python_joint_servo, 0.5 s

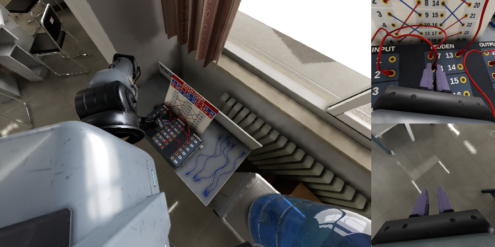R joints -2 3 -116 73 -35 -48 145, -278 33 820, -51 5 -86, -2 100 7, 24. L joints 4 67 -111 105 70 -33 -109, 142 415 890, 63 16 -76, 24 -97 0, 10. Torso joints 638. Base. Head 74 69. Camera 175 54 1745, 10 35 -93, 96 -27 0
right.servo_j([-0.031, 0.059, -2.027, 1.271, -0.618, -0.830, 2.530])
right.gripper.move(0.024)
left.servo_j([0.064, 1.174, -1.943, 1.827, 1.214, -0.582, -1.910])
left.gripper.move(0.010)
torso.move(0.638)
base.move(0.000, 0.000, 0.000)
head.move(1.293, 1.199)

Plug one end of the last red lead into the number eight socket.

left.servo_j([0.060, 1.151, -1.936, 1.787, 1.200, -0.582, -1.886])
left.gripper.move(0.000)
